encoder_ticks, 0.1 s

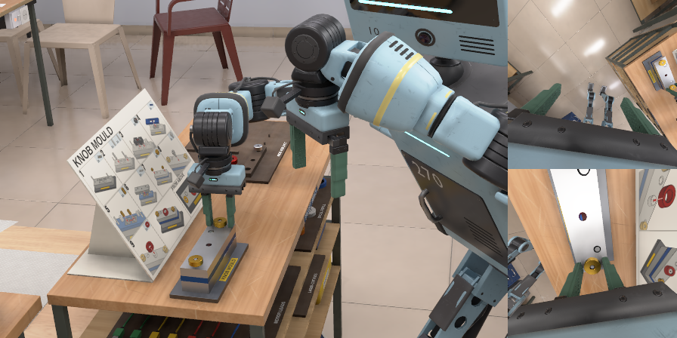R joints 106 47 -72 106 84 -101 4, 502 -242 79, 0 0 -100, 79 -62 0, 36. L joints 149 32 -85 79 -66 114 -127, 508 200 365, 0 0 -100, 0 -100 0, 110. Torso joints 387. Base. Camera 1074 1230 920, -37 -83 -42, -90 43 -5
3254,2586,1226,3250,3005,903,2099,36,3748,2415,1076,2949,1292,3350,608,110,387,0,0,2048

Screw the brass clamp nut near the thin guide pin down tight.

3254,2586,1227,3251,3005,903,1788,36,3748,2414,1076,2949,1292,3350,608,110,387,0,0,2048
